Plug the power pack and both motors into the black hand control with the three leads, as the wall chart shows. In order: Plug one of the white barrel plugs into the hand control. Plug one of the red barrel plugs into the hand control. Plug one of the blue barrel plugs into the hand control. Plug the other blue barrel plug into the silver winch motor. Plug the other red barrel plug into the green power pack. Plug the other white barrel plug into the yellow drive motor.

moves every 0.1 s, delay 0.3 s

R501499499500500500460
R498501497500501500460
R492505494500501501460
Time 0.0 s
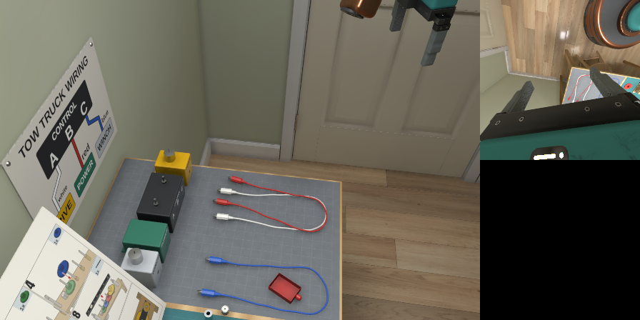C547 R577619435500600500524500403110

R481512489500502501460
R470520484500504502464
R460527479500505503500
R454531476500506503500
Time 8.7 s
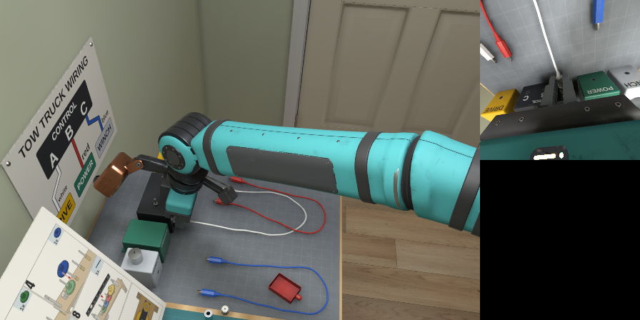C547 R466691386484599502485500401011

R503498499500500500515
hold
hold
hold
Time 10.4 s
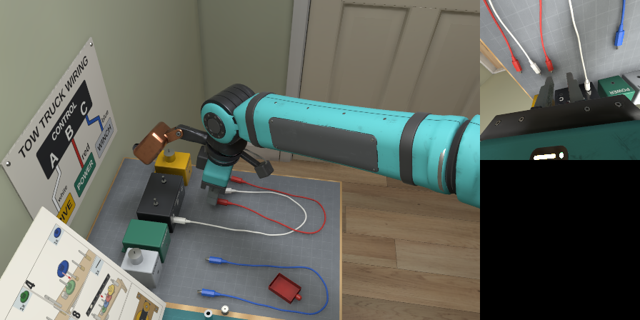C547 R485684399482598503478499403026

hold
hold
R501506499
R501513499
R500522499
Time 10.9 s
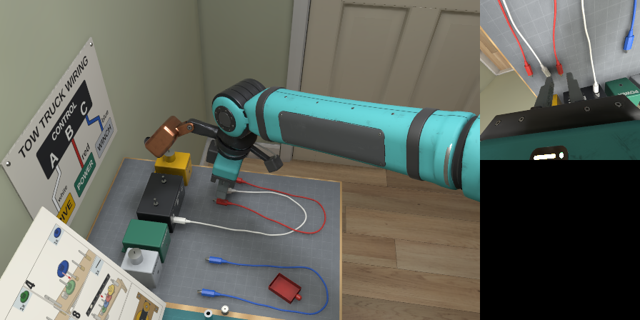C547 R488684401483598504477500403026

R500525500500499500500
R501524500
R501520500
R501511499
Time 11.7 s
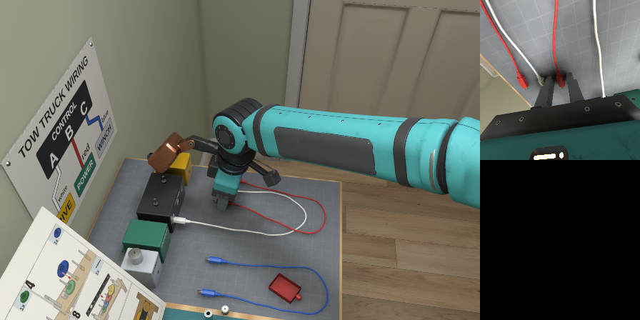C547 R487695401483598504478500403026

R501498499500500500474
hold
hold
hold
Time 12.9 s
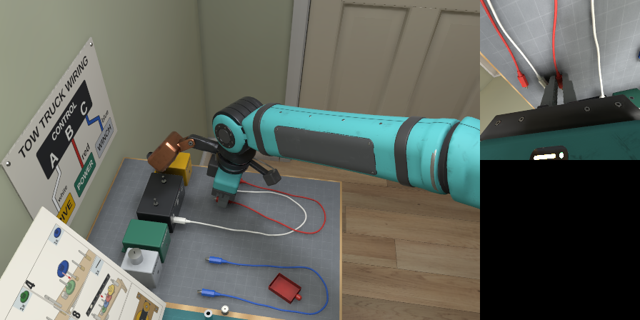C547 R487692401483598504478500403011

R464497481500495500500
R469507485500496500500
R479514491
R487516495
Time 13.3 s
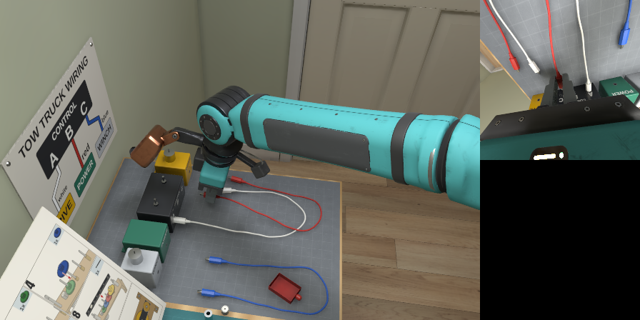C547 R478686396483599503482500402011

R494511498
hold
R500501499
hold
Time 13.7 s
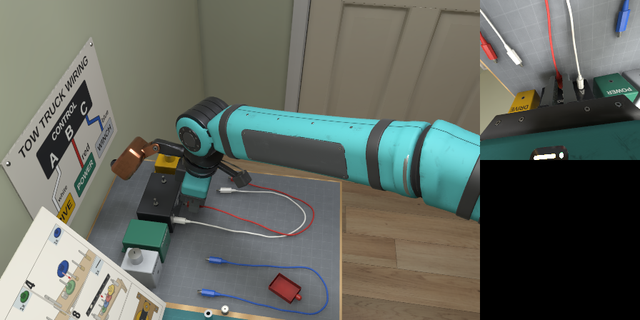C547 R472690394483599503484500401011

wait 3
R499498500
R496498500
R494498501
R493499501
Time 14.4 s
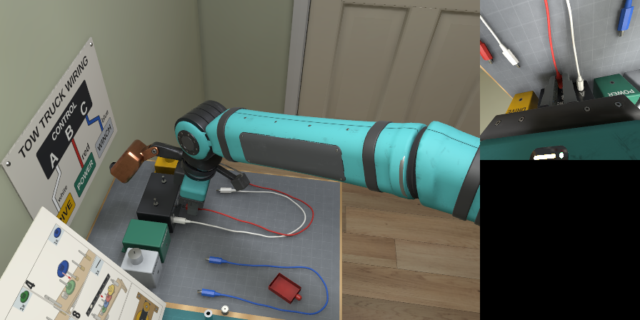C547 R472691394483599502484500401011

R493498501
R493498501
R492498501
R492498501
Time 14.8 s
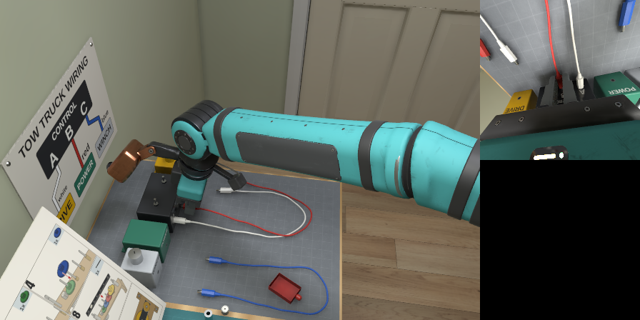C547 R470691395483599502484500401011

R493498501501500502500
hold
hold
hold
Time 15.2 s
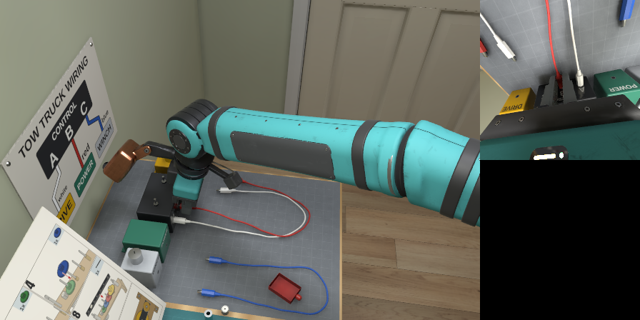C547 R468691395484599502484500401011

R500498500
R502498500
R503498500
hold
hold
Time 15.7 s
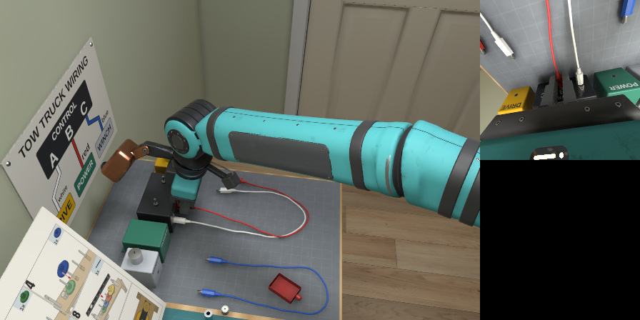C547 R468691395483599502485500401011

R502498499500500500515
hold
hold
hold
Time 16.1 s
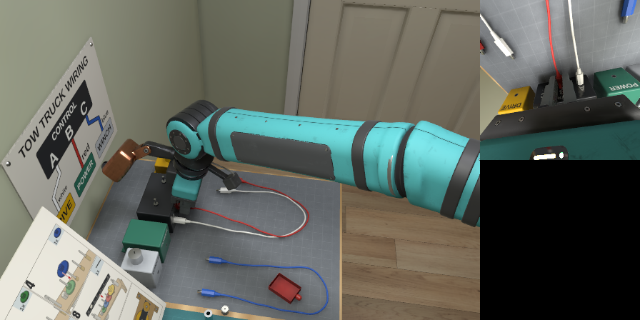C547 R468691395482598503485500401013

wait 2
R504490499
R508483496
R514477482
R519478465
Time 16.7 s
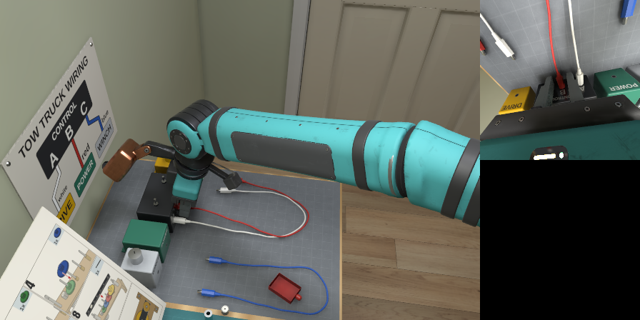C547 R468691395483598503485500401026

R520484447
R520490436
R520496430500501500500
R520499428
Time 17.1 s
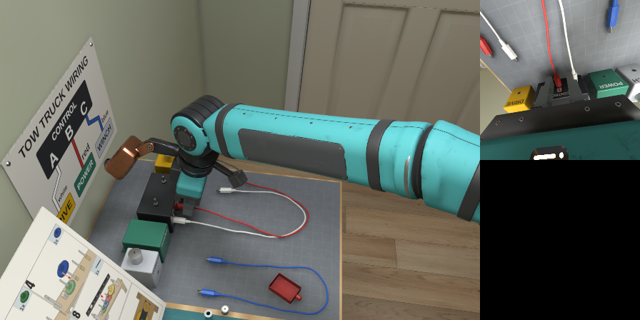C547 R472685389483598503485500401026

R519499429
R518499433
R515499444
R512499458
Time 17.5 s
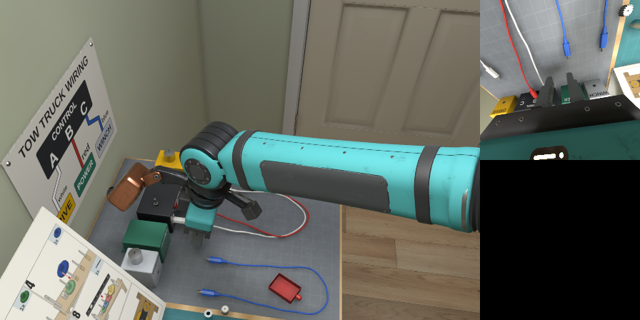C547 R478684367483598503484500401026

R507499475
R504498488
hold
hold
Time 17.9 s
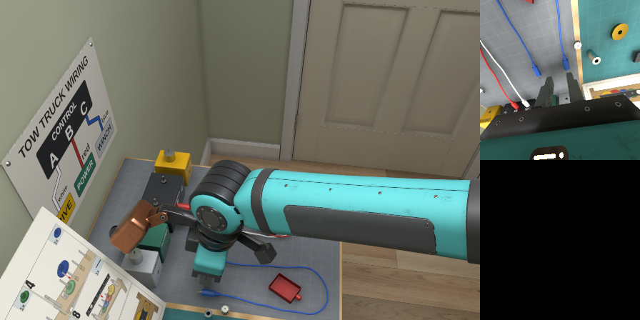C547 R482684350483598503484500401026

hold
R501506499
R501513499
R501522499
R501525500500499500500
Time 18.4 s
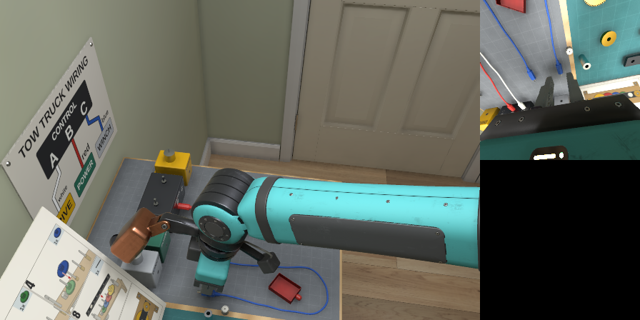C547 R482684348483598503484500401026

R501524500
R502520500
hold
R501505499
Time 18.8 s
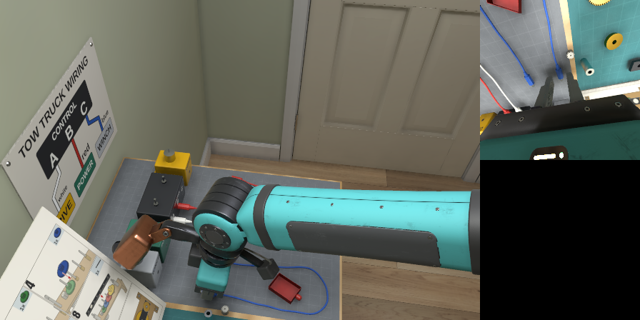C547 R482691348483598503484500401026

hold
hold
hold
R501498500500500500474
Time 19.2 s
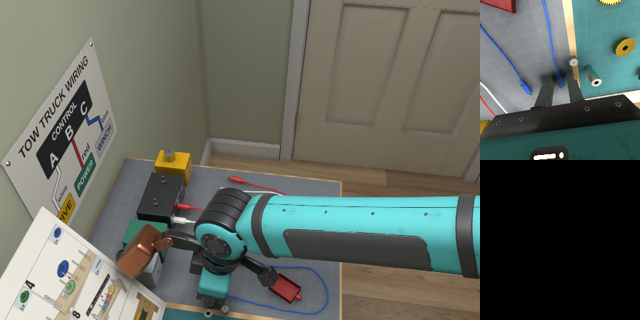C547 R483695348483598503485500401026

hold
hold
R501499499
hold
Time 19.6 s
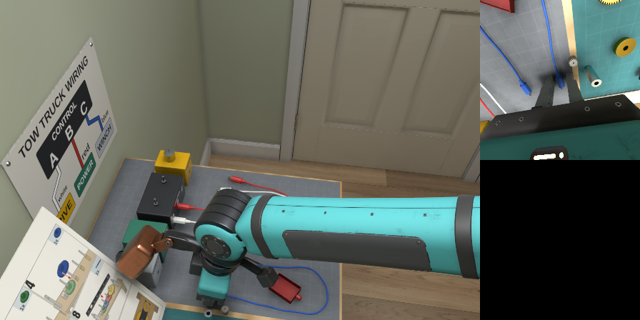C547 R482695348483598503485500401012

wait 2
R505491501
R510482503
R519466506
R526453508
R531443510
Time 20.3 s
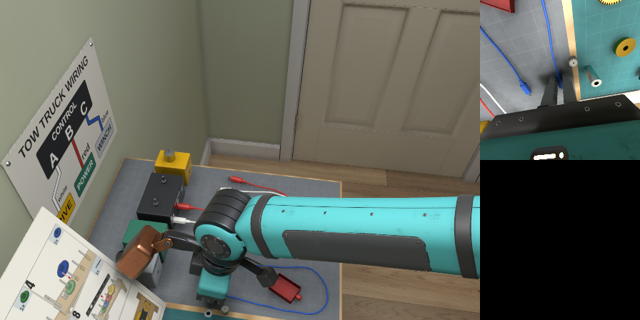C547 R483695348483599502485500401012

R534437511
R535435511
R535434512
R534435516
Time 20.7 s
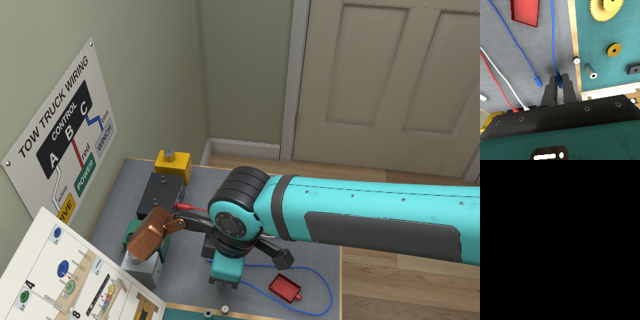C547 R491680351482598502485500401012

R529438523
R516452537
R500469551
R485487562
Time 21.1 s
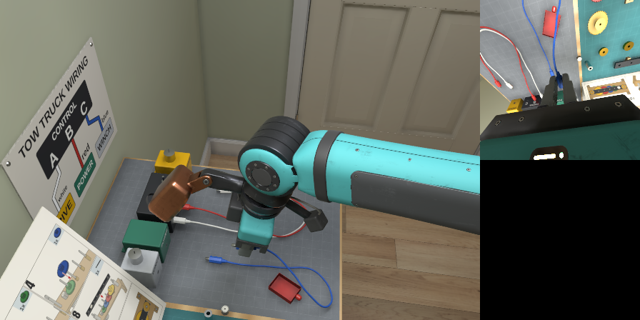C547 R501660355482598502485500401012

R476500567
R472507567
R470513565
R468524557
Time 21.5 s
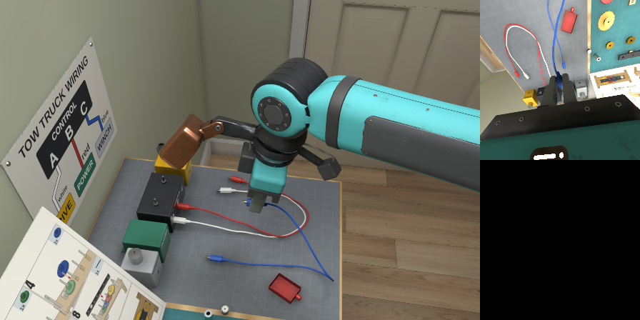C547 R501650371483599502485499401012

R467536549
R467548536
R468556526
R470559518
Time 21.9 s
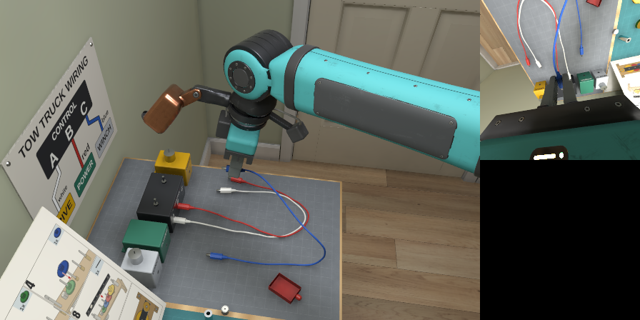C547 R491655391483599502485499401012

R472559514
R476551511
R481543508
R486534504
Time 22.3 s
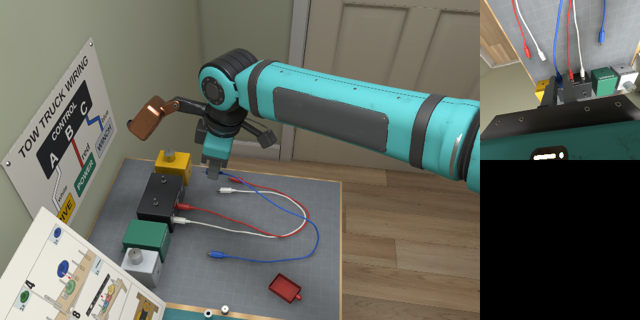C547 R481673400483599502485500401012

R490527502
R494517501
hold
hold
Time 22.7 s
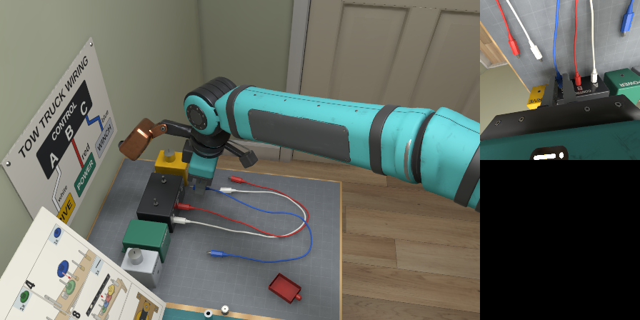C547 R475687403483599502484500401012

R501499499
hold
R501499499
hold
